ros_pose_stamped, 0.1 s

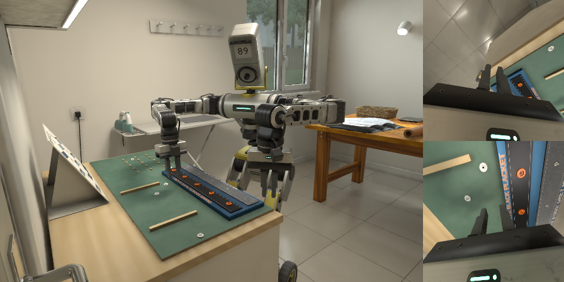R 508 -79 883, 2 7 -100, -95 32 0, 27. L 555 335 931, 0 0 -100, 37 -93 0, 14. Base. Camera 1158 608 1245, -77 -59 -25, -60 80 -4
right_pose: {position: {x: 0.5077, y: -0.0790, z: 0.8830}, orientation: {x: -0.582, y: 0.812, z: 0.023, w: 0.028}}
right_gripper: {position: 0.0270}
left_pose: {position: {x: 0.5550, y: 0.3350, z: 0.9308}, orientation: {x: 0.982, y: 0.188, z: -0.001, w: 0.001}}
left_gripper: {position: 0.0137}
base: {forward: 0.0000, left: 0.0000, turn_left: 0.000}

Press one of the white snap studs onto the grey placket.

right_pose: {position: {x: 0.5422, y: -0.1072, z: 0.8780}, orientation: {x: -0.582, y: 0.812, z: 0.029, w: 0.041}}
left_pose: {position: {x: 0.5552, y: 0.3350, z: 0.9306}, orientation: {x: 0.982, y: 0.188, z: -0.001, w: 0.001}}
